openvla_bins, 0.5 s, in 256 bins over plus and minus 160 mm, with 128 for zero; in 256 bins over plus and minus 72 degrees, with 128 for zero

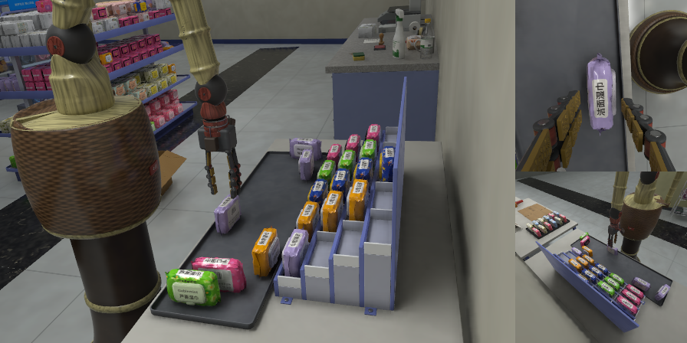R -93 46 1299, 9 91 40, -93 -6 36, 52. Base. Camera 678, -10 -91 -40

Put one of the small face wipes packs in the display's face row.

130 155 140 128 128 128 101 128 128 128
